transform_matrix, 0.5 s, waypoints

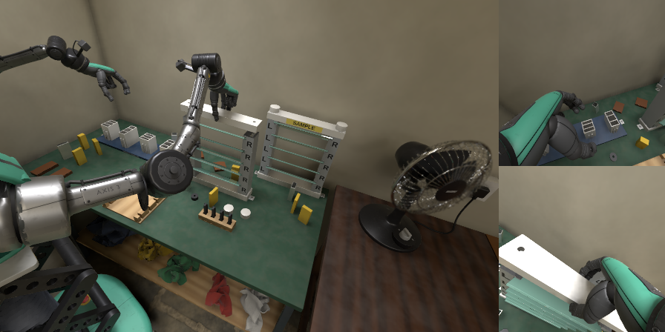R 678 -105 340, 2 -3 -100, 96 27 1, 46, tips 15 16 124, 25 76 125, 7 77 126, -10 43 56, -22 42 51. L 518 300 318, 15 -42 -89, -94 -34 0, 65, tips 15 -6 124, 24 -86 125, 6 -87 125, -10 -41 66, -22 -39 59. Base. Camera 121 -642 721, 65 45 -62, 63 -77 10
right matrix: -0.265 0.964 0.017 0.678 0.964 0.265 -0.027 -0.105 -0.030 0.009 -1.000 0.340; gripper: 0.046; thumb: 0.015 0.016 0.124; index: 0.025 0.076 0.125; middle: 0.007 0.077 0.126; ring: -0.010 0.043 0.056; little: -0.022 0.042 0.051
left matrix: 0.302 -0.941 0.150 0.518 -0.842 -0.337 -0.420 0.300 0.446 0.001 -0.895 0.318; gripper: 0.065; thumb: 0.015 -0.006 0.124; index: 0.024 -0.086 0.125; middle: 0.006 -0.087 0.125; ring: -0.010 -0.041 0.066; little: -0.022 -0.039 0.059
base: 0.000 0.000 0.000

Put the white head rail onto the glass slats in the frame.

right matrix: -0.266 0.964 0.017 0.678 0.964 0.266 -0.027 -0.104 -0.030 0.009 -1.000 0.329; gripper: 0.031; thumb: 0.018 0.056 0.111; index: 0.021 0.055 0.120; middle: 0.006 0.056 0.119; little: -0.021 0.041 0.051
left matrix: 0.302 -0.941 0.151 0.518 -0.842 -0.338 -0.420 0.300 0.446 0.000 -0.895 0.319; gripper: 0.066; index: 0.024 -0.087 0.125; middle: 0.006 -0.088 0.125; little: -0.021 -0.039 0.059
